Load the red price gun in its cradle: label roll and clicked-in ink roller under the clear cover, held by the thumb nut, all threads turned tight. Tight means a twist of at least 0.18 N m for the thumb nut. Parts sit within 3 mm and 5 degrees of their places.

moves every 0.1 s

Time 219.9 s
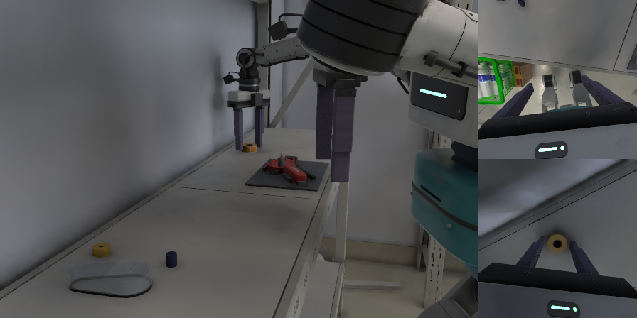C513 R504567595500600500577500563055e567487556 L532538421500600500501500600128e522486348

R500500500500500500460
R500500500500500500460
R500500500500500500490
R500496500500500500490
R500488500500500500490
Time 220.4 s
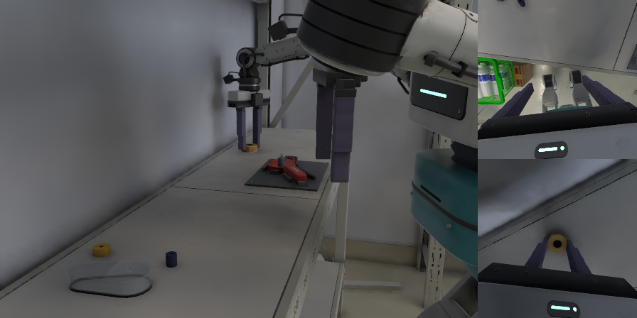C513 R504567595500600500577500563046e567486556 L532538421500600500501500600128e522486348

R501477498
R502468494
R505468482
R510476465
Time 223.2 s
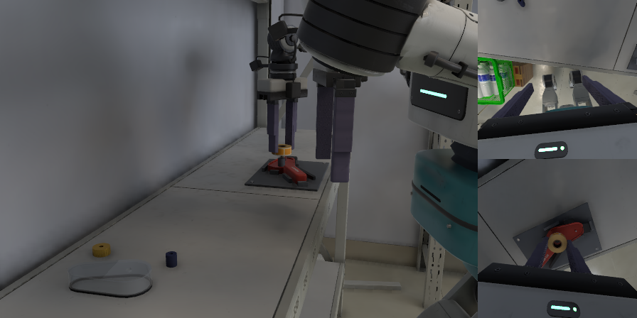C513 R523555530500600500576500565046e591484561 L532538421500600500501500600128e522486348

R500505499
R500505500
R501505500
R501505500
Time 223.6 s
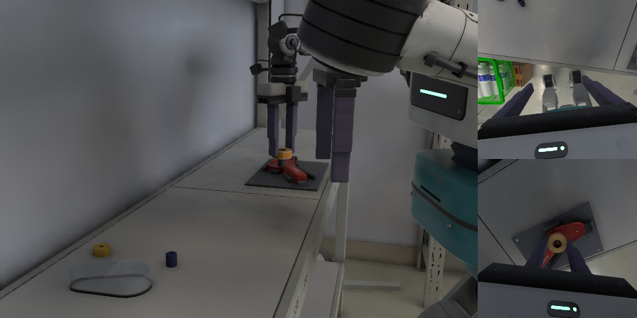C513 R523557530500600500576500565046e591485562 L532538421500600500501500600128e522486348

R500505500
R500505500
R500505500
R500505500
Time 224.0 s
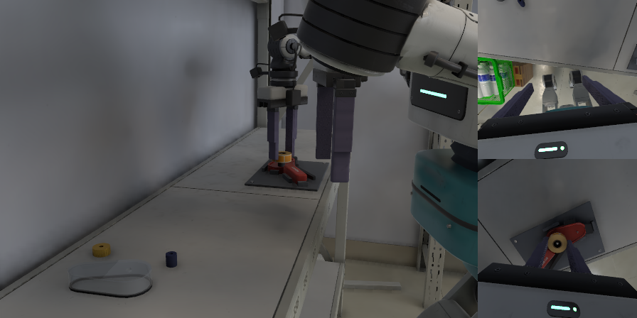C513 R523559530500600500576500565046e591486562 L532538421500600500501500600128e522486348

R500505500
R500505500
R500505500
R500505500
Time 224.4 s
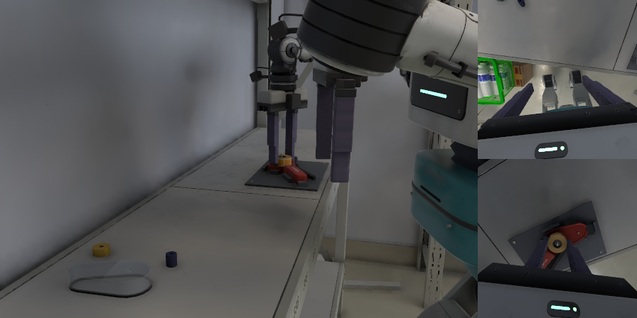C513 R523562530500600500576500565046e591487562 L532538421500600500501500600128e522486348

R500505500
R500504500
hold
hold
R500501500500500500525
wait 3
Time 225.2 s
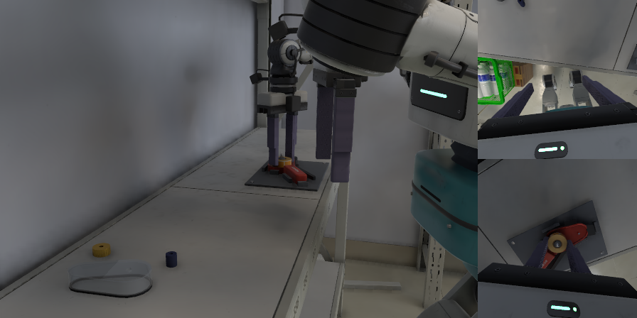C513 R523563530500600500576500565046e590487562 L532538421500600500501500600128e522486348

hold
hold
R499498500 L500501497
R499493500 L500504489e505494487
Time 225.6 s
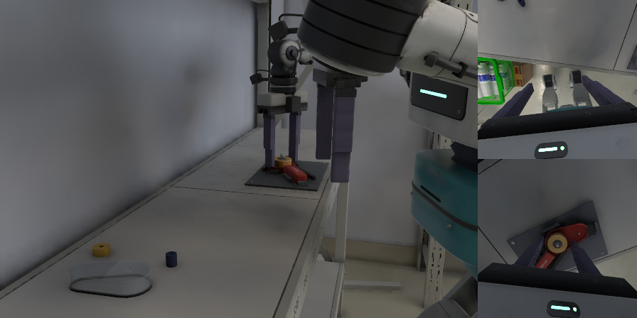C513 R523563530500600500576500565071e590487562 L532538421500600500501500600128e522487348

R500486500 L501509479e509494475
R501479500 L501513469e511503466
R500477500 L501515463
R500477499 L501514464
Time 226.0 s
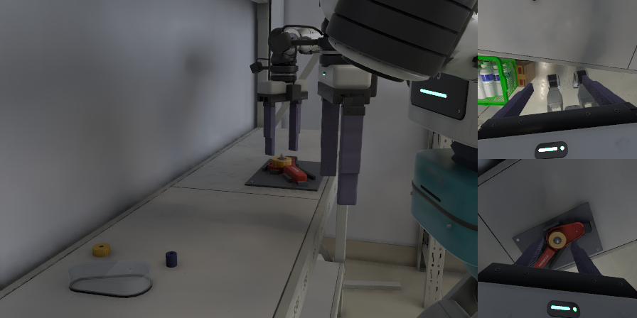C513 R523555530500600500576500565071e591484561 L532543408500600500501500600128e526488334

R500481500 L501512469
R500486501 L501509477
R500491500 L500506485
R500496500 L500503493
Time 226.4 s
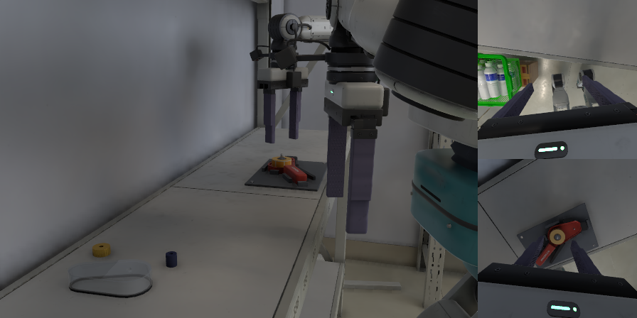C513 R523548530500600500576500565071e592481560 L532548398500600501501499600128e531492323

hold
hold
R500500500
B500500499
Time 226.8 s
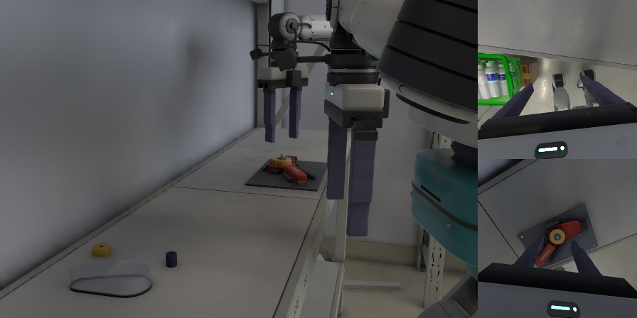C513 R523548530500600500576500565071e592481560 L532548397500600500501500600128e532492323

B500500493
B500500483
B500500473
L500500501 B500500464
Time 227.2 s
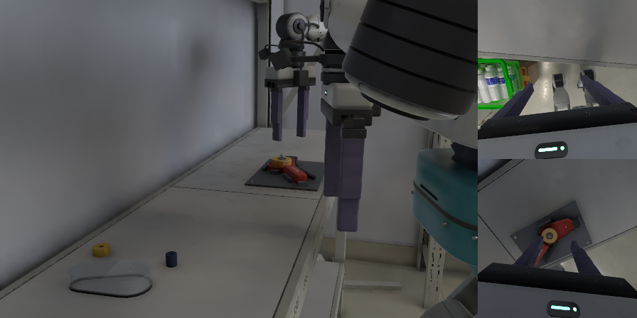C513 R529548535500600500580500560071e598481561 L531548402500600500507500600128e527492327

R501500501 B500500455
B500500447
B500500440
B500500434
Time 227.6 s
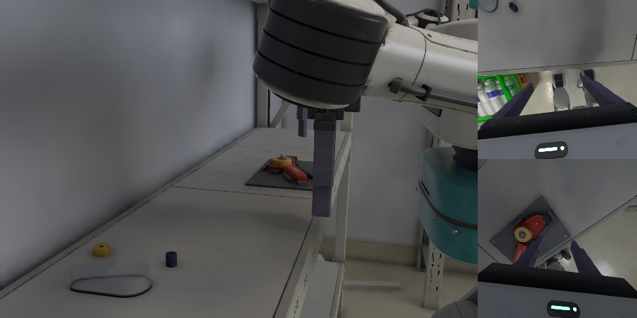C513 R549548547500600500589500546071e620481561 L528548416500600500524500597128e512492341

B500500429
R501500500 B500500425
L500500501500501500500 B500500422
B500500421
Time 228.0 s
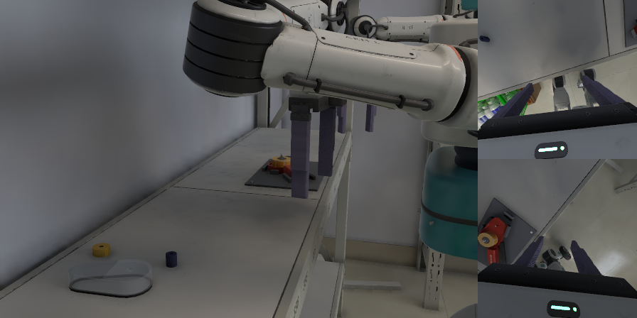C513 R579548557500600500597500524071e650482555 L527548435500600500547500588128e495492365

B500500421
B500500422
B500500424
B500500428
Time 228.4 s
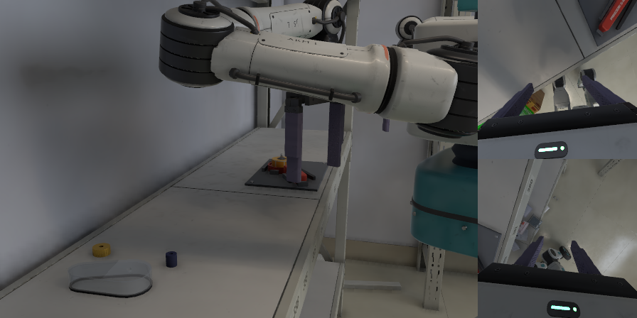C513 R610548560500600500600500500071e679482541 L532548453500600500566500575128e484492394

B500500433
B500500438
B500500445
R500500500 B500500453
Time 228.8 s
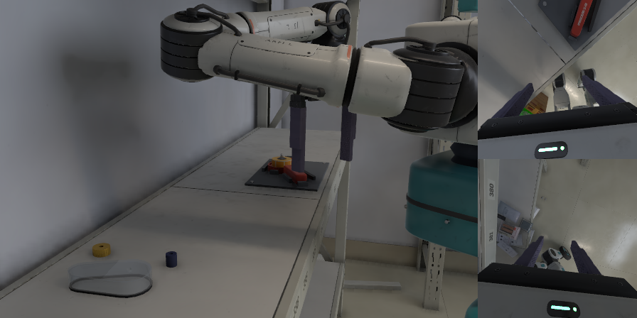C513 R635548558500600500598500482071e700482525 L538548467500600500579500562128e480492418

L499500499 B500500462
R499500500 B500500471
B500500480
L500500500500499500500 B500500490
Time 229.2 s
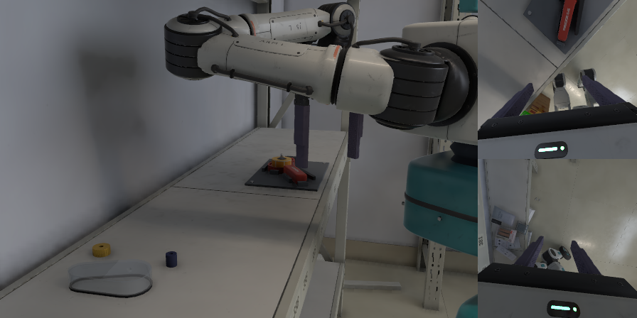C513 R645548555500600500597500474071e709481516 L541548472500600500583500555128e479492430

R499500500
hold
hold
hold
L499500500500499500460
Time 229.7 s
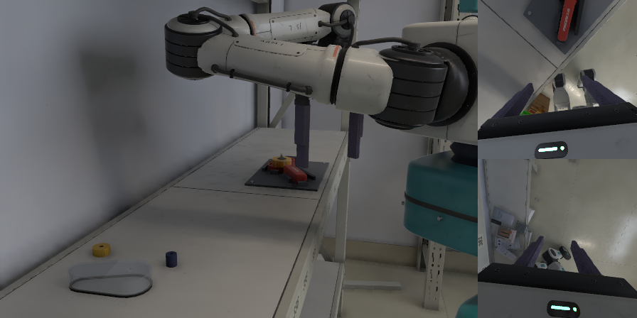C513 R645548555500600500597500474071e709481516 L541548472500600500583500556128e479492431

L491501499500496500460
L482501498500491500460
L471502493500486500460
L462502487500482500460
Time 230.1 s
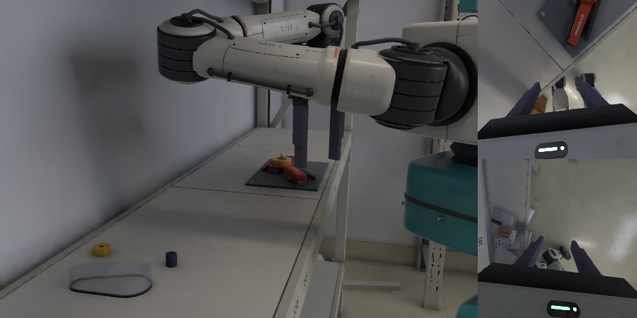C513 R645548555500600500597500474071e709481516 L534548471500600500575500566088e477494423

L457502476500480500500
L457502467500480500500
L459501460500480501500
L462501457499480501500
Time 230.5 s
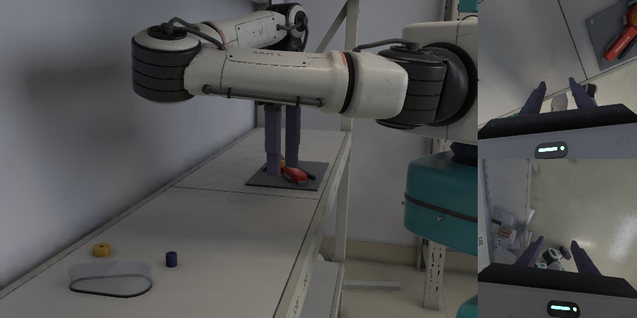C513 R645548555500600500597500474071e709481516 L515549457501600501551499586060e474499396

L464501455499481501500
L464500454499481501500
L465500454500480500500
L465501455500480500500
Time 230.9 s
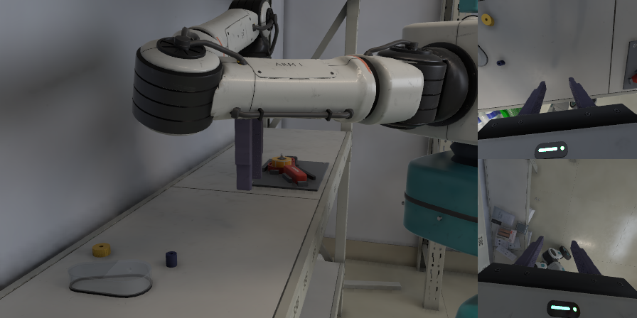C513 R645548555500600500597500474071e709481516 L499549437501600501524499597060e482503367

L464501455499480501500
Re500500500 L464501454499480501500e531511460
L464502454499480500500e531510467
L465504456499480500500e531499469
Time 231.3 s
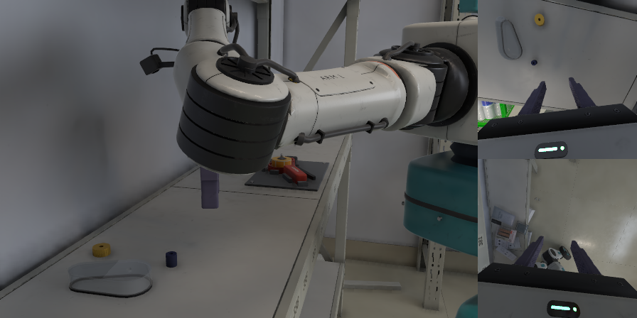C513 R645548555500600500597500474071e709481516 L484550417501600501493499600060e497508347

Re500500500 L469509461499480501500e531486474
L474513468499481501500e525485481
L481517477499485501500e517492488
L488519486500489501500e511497493
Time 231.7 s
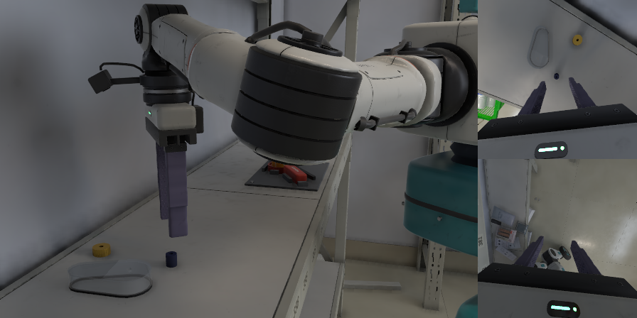C513 R645548555500600500597500474071e709481516 L473556403501600500466500594060e508503338

L494516494500494501500e507498495
L498510499
L500505500
hold
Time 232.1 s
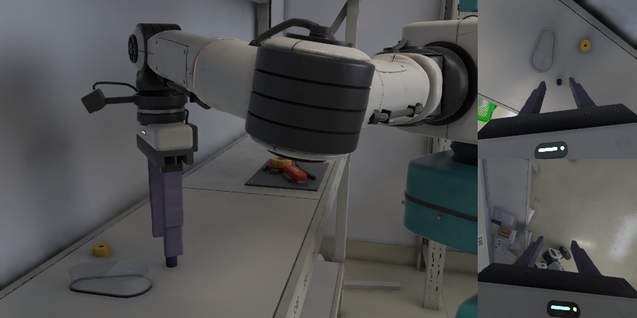C513 R645548555500600500597500474071e709481516 L471561401500600500461500592060e510502337

hold
hold
hold
L502507504500500500480
L504514506
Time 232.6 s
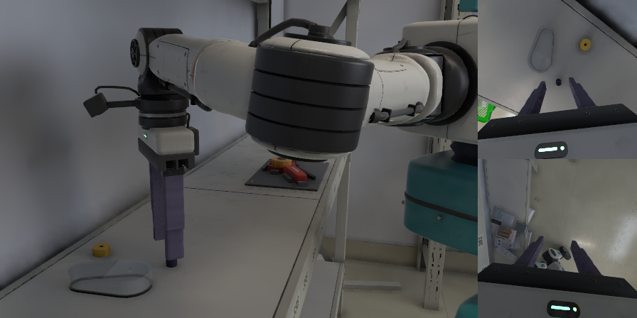C513 R645548555500600500597500474071e709481516 L472563402500600500461500592057e510502337

L503514505
L501510502
L500506500
hold
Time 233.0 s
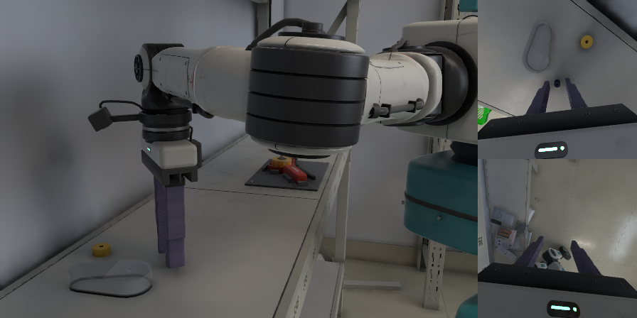C513 R645548555500600500597500474071e709481516 L472567403500600500461500592040e509502338

hold
hold
L500499500500500500460
hold
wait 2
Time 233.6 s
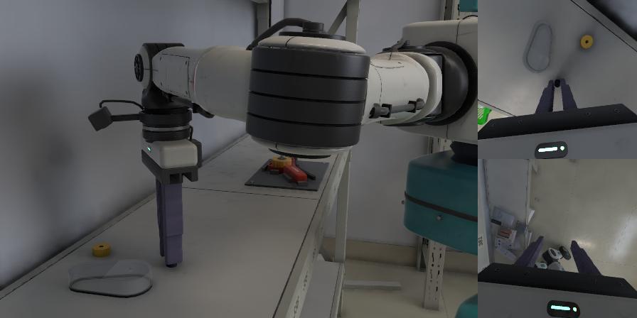C513 R645548555500600500597500474071e709481516 L472566403500600500461500592015e509502338

hold
hold
L500496501
L500487501
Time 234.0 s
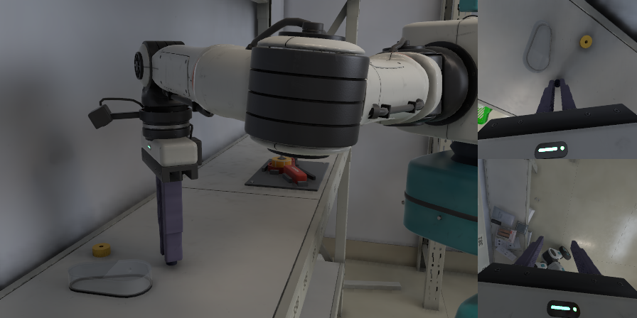C513 R645548555500600500597500474071e709481516 L472565403500600500461500592015e509502338

L502477505500498500500
L505469513500496500500
L510473526500492500500
L516484542500489499500e466504527
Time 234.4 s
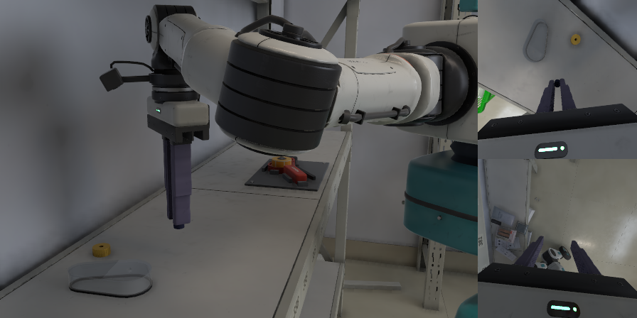C513 R645548555500600500597500474071e709481516 L475554411499600500453499588015e504502341

L520494552500487499500e459506537
L521498555500487500500
L522499555500487500500
L522500555501486500500
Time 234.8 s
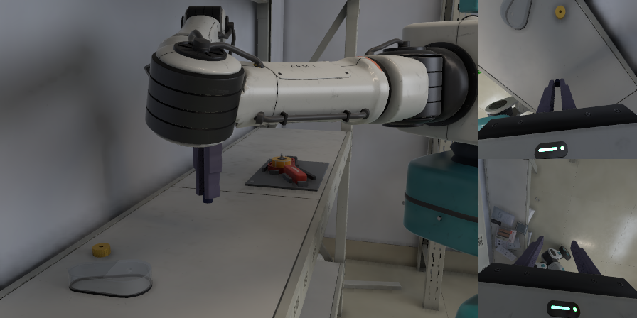C513 R645548555500600500597500474071e709481516 L485552435500600499437501577015e486504360

L521501555501486500500
L521500554501486499500
L521500555501486499500
L521500555501486500500
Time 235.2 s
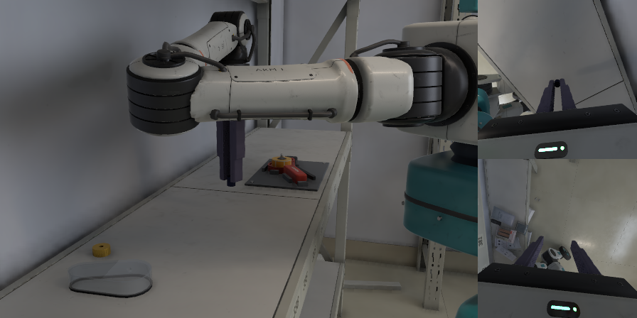C513 R645548555500600500597500474071e709481516 L494553460501600499422501562015e475506387

L522500555501486501500e493500561
L522500555501487501500e498496559
Re500501500 L521500555501487500500e504489555
L520500555501486500500e508488552
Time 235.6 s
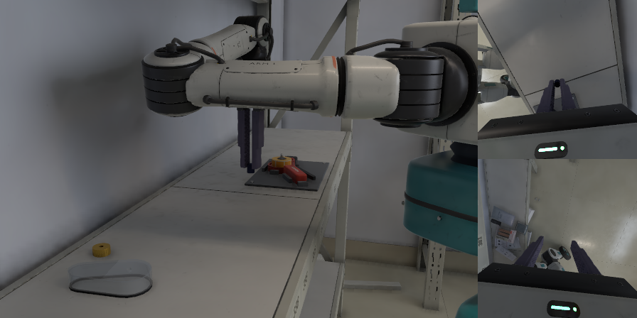C513 R645548555500600500597500474071e709481516 L504553484500600499411501545015e474504415

L520500555502486500500
L521500555502487500500
L521500555501487500500
L520500555501486501500
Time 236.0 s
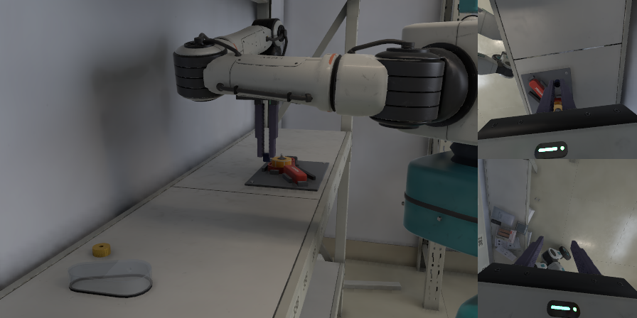C513 R645548555500600500597500474071e709481516 L513553508501600499403501526015e482502438

L520500555501486501500
L520500555502486500500
L519500553502486500500
L517500549501487501500
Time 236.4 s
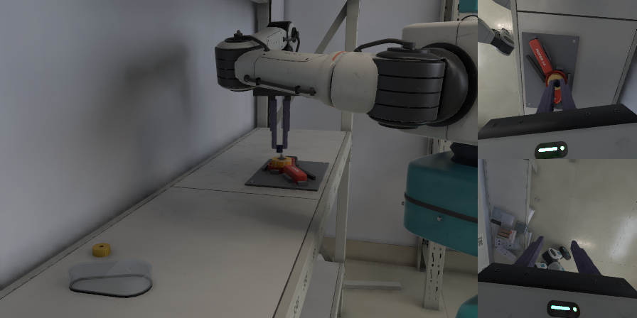C513 R645548555500600500597500474071e709481516 L522553531501600499400501505015e497499459

L514502541501487501500
L510506532502486501500
L506508523502488501500
L502509513501491500500
